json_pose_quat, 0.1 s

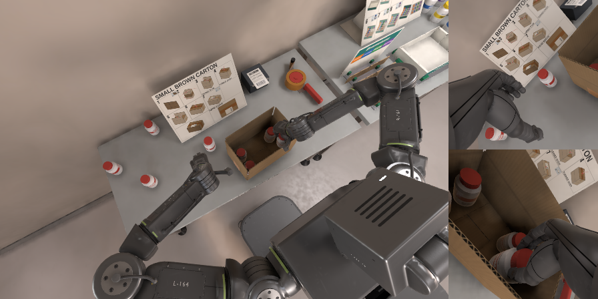R 404 -184 175, -19 -15 -97, 97 13 -21, 31, tips 13 15 105, 18 56 105, 2 61 105, -10 57 102, -23 54 92. L 445 162 280, -7 2 -100, -98 18 7, 62, tips 12 -2 105, 17 -76 106, 4 -76 106, -10 -77 102, -23 -77 91. Base. Camera 214 165 1061, 31 -12 -95, -55 -83 -8
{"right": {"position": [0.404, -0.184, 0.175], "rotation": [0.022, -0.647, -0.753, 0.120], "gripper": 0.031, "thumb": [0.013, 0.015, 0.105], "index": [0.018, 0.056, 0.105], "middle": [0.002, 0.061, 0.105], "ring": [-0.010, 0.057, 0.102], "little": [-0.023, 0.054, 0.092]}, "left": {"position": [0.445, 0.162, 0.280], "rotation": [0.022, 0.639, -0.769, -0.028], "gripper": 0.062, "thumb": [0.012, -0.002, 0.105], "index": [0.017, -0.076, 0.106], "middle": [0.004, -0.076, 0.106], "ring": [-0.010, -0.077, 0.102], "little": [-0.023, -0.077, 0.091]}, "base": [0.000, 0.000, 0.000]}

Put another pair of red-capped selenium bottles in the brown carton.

{"right": {"position": [0.403, -0.185, 0.115], "rotation": [0.021, -0.646, -0.753, 0.119], "gripper": 0.016, "thumb": [0.012, 0.038, 0.099], "index": [0.017, 0.048, 0.103], "middle": [0.003, 0.051, 0.102], "ring": [-0.009, 0.052, 0.100]}, "left": {"position": [0.444, 0.162, 0.279], "little": [-0.024, -0.078, 0.091]}}
